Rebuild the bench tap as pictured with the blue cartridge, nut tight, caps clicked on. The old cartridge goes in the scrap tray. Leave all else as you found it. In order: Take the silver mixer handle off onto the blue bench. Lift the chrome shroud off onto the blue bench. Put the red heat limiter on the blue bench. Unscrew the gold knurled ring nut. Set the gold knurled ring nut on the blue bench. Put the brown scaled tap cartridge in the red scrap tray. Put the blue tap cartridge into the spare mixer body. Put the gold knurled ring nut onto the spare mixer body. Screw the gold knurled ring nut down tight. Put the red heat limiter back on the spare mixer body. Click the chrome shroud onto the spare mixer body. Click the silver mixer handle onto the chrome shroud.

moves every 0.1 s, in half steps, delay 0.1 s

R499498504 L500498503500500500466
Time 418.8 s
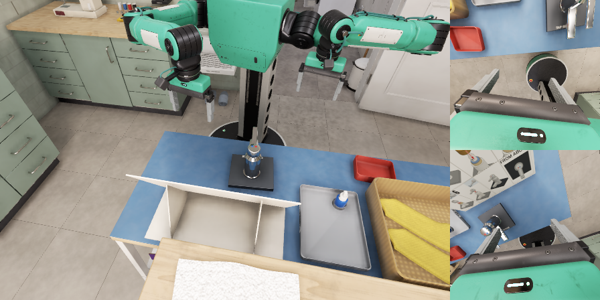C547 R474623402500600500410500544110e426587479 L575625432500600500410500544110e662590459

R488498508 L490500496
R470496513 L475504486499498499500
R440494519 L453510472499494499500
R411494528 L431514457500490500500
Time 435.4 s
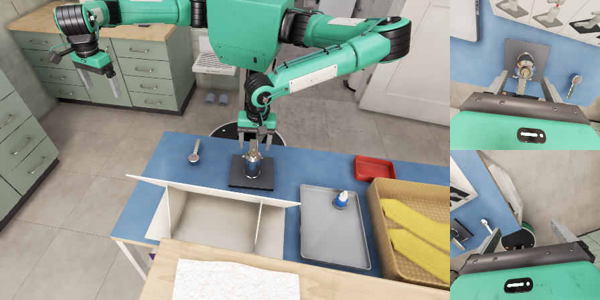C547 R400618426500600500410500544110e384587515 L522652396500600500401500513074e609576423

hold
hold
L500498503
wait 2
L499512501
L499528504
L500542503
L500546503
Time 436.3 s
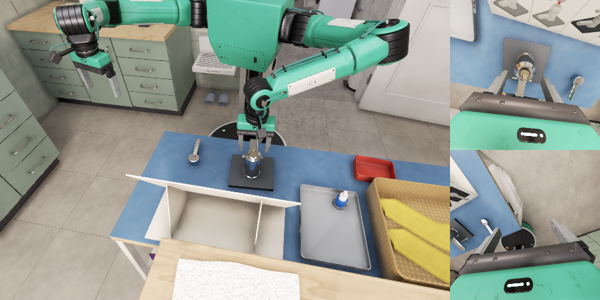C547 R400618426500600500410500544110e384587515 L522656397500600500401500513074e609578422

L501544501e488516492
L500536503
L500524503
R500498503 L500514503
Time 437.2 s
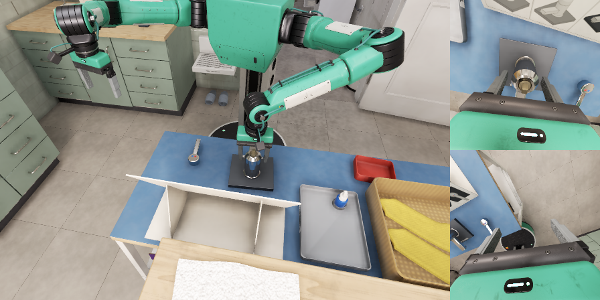C547 R400618426500600500410500544110e384587515 L522667396500600500401500513074e607582421

hold
L500498503500500500500
hold
hold
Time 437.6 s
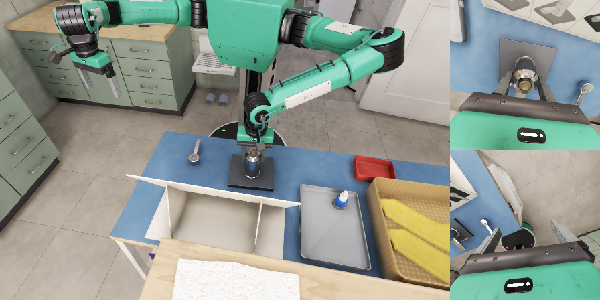C547 R400618426500600500410500544110e384587515 L522667396500600500401500513054e607582421

hold
L500492503
L500488503
L500484503
L501486501
L500488500
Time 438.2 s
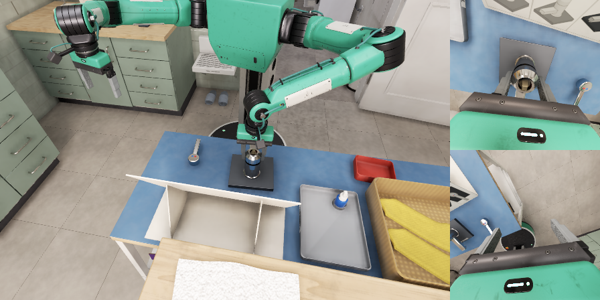C547 R400618426500600500410500544110e384587515 L522665397500600500401500513054e608582421

L500488500
hold
hold
hold
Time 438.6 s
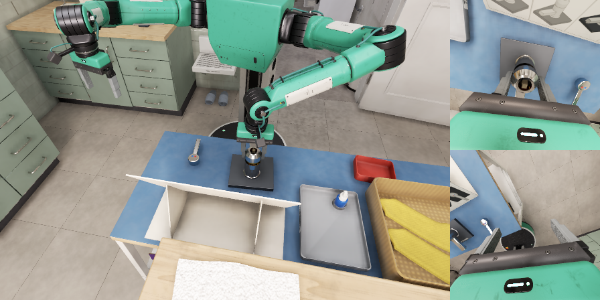C547 R400618426500600500410500544110e384587515 L522663396500600500401500513054e608581421

L501486501
L500470503
L500444503e500478506
L497426503e498468509
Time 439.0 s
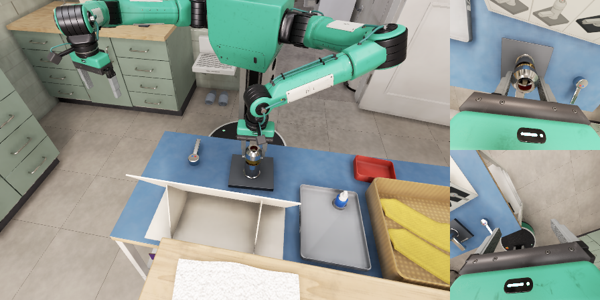C547 R400618426500600500410500544110e384587515 L522659396500600500401500513054e608580422

L480430501e483470504
L460448502e459476495
L431480503
L407508503
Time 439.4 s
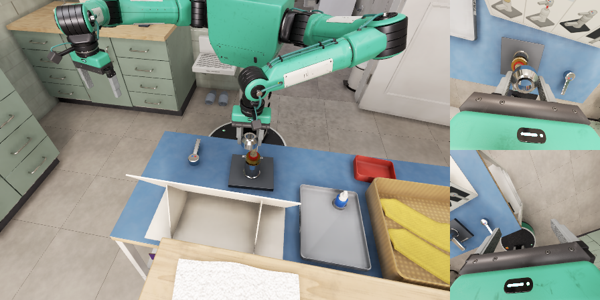C547 R400618426500600500410500544110e384586515 L516647397500600500401500513054e605574423

L401536503
L407550503e400524481
L414564504e404532484
L419572503e410542487
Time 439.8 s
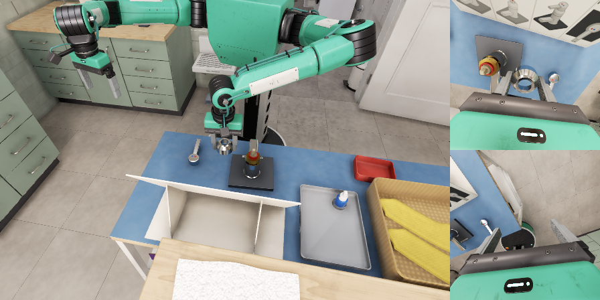C547 R400618426500600500410500544110e384587515 L495655397501600501401500513054e586576418

L428582503e416552489
L439586502e423556493
L459592501e443560495
L479592503e461560495
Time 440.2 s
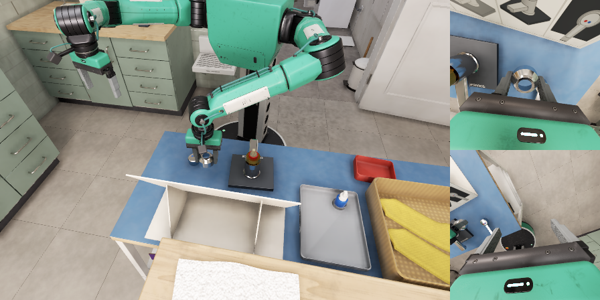C547 R400618426500600500410500544110e384587515 L480673398501600501401500513054e568585416

L493574502e476546497
L501550501
L503530500
L504520501
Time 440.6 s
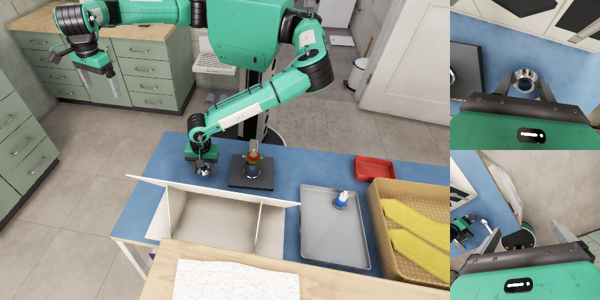C547 R400618426500600500410500544110e384586515 L478687398500600501401500512054e562594416

L503510503
hold
hold
L501500501500500500516
hold
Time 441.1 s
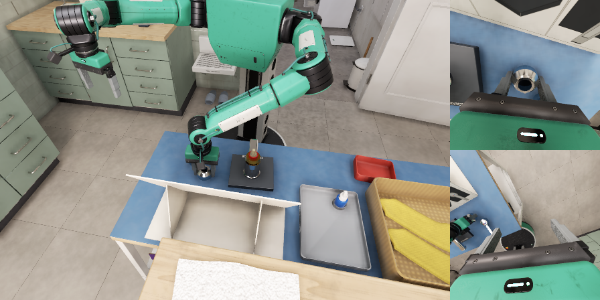C547 R400618426500600500410500544110e384586515 L478689398500600501401500512054e562596416

hold
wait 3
L501498501
L501496501
L501480501
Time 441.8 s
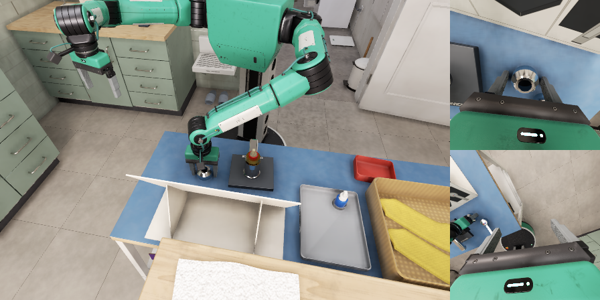C547 R400618426500600500410500544110e384586515 L478689398500600501401500512070e562596416

L501456501
L507428501
L516408500e520450504
L535400499e540440506
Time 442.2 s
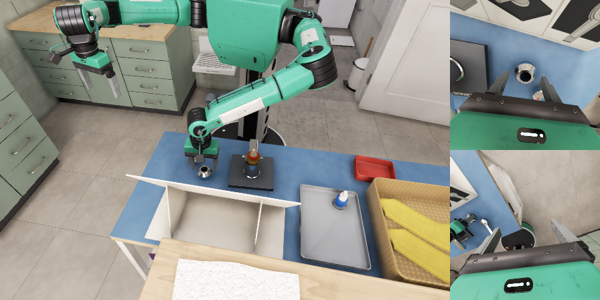C547 R400618426500600500410500544110e384586515 L479678398500600500401500512070e564592416

L555404501
L572412500
L582422501
L591432500
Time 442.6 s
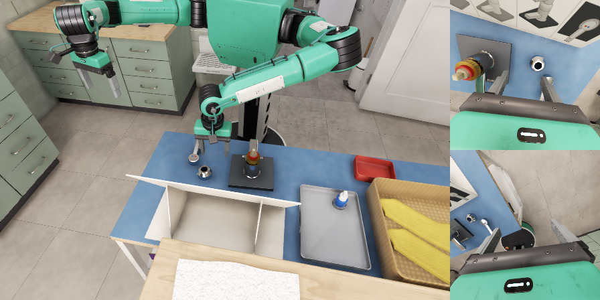C547 R400618426500600500410500544110e384587515 L491659397500600500401500513070e577580417

L598444498e590476516
L602460500e592482520
L602478500e589494520
L581500499
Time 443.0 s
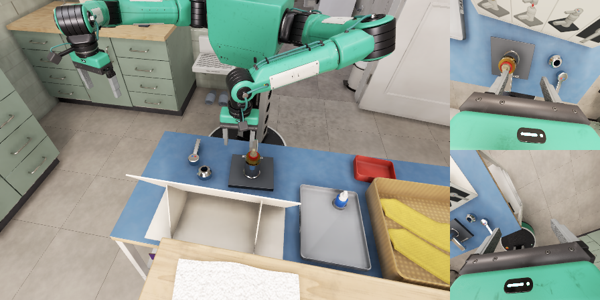C547 R400618426500600500410500544110e384587515 L512648397499600500401499513070e598574421

L552514501
L526520501
L510516501
L503508503
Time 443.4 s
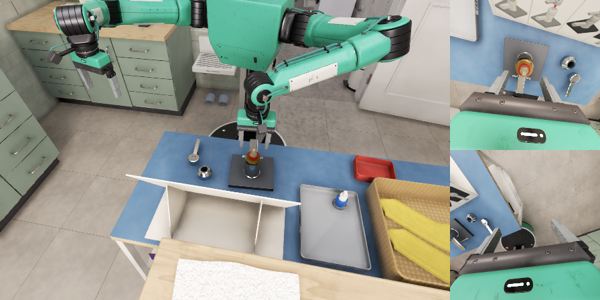C547 R400618426500600500410500544110e384587515 L522651396500600500401500513070e609576423

L502502504
L500500503
hold
hold
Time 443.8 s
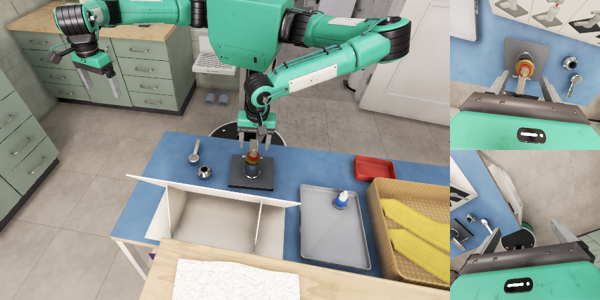C547 R400618426500600500410500544110e384587515 L522652396500600500401500513070e609576423

hold
L501512501500500500484
L501528501
L501538501
L500538503
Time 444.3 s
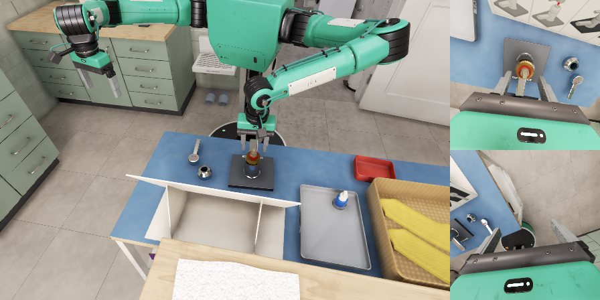C547 R400618426500600500410500544110e384587515 L522655396500600500401500513054e609578422

L500528503
L502516504e493506496
L500506503e493496499
Le493496499
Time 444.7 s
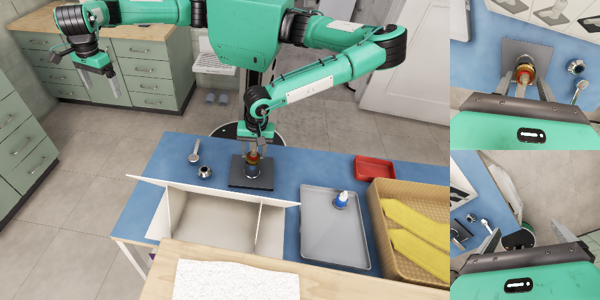C547 R400618426500600500410500544110e384587515 L522662396500600500401500513054e608580421

hold
hold
L501498501500500500464
hold
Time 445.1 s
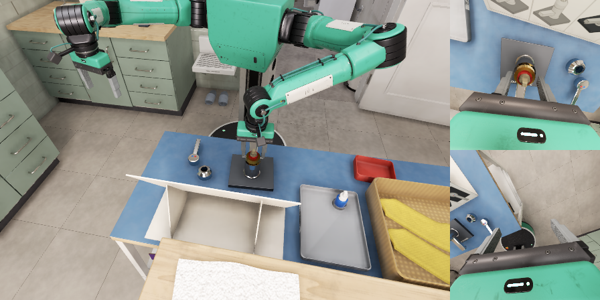C547 R400618426500600500410500544110e384587515 L522662396500600500401500513054e608580421

hold
hold
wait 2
L500482503
L500462503500502500500
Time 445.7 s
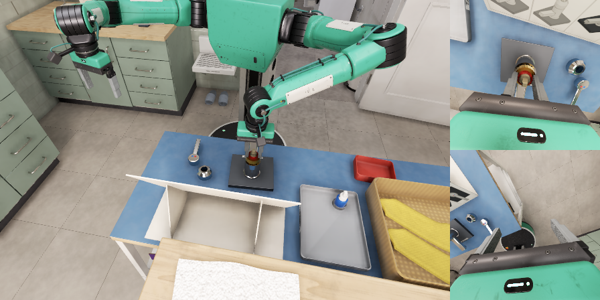C547 R400618426500600500410500544110e384587515 L522662396500600500401500513032e608580421

L499438504500510500500
L495426506500518500500
L477438520500522500500
L458464535499524499500e464480495
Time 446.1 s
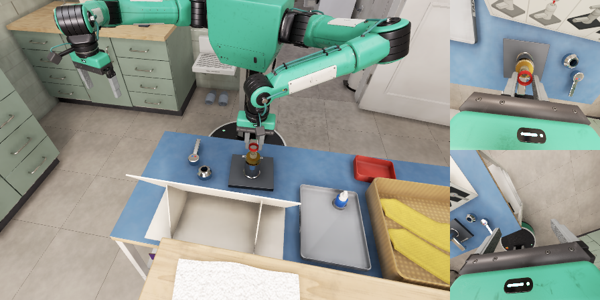C547 R400618426500600500410500544110e384587515 L521651397500600500402500520032e609576423

L438496549499528499500e444488488
L425520557500532500500e432500483
L428544557501534501500e429514480
L435558552501536501500
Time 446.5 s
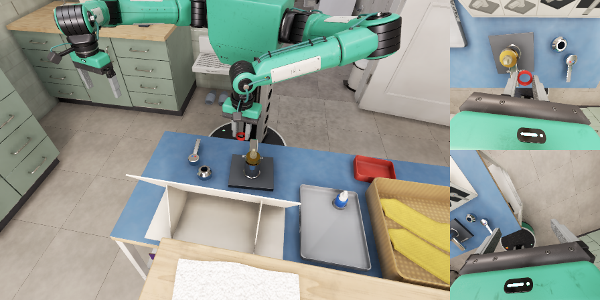C547 R400618426500600500410500544110e384587515 L509649406500600500408500539032e599573421

L443570549500536500500
L449576543500534500500
L454582540499534501500e438542485
L458586535500532503500e438546488
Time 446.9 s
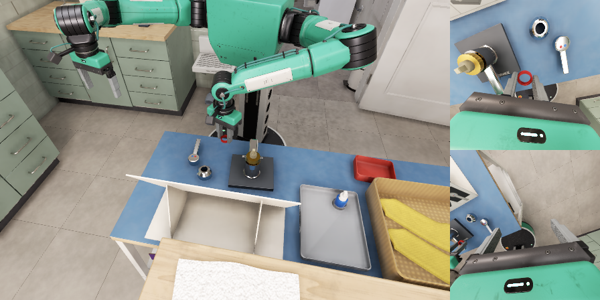C547 R400618426500600500410500544110e384586515 L496663416501600500422501562032e585580417

L465586530500528500500e444548491
L474582523500520500500e453548493
L487562512499510501500
L498542506499504501500
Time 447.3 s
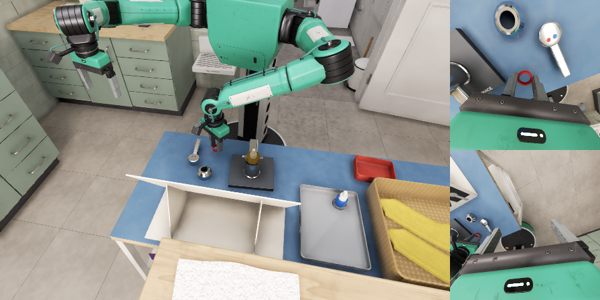C547 R400618426500600500410500544110e384587515 L489682423501600500436500577032e573589415

L503526503
L503516500
L501508501
hold
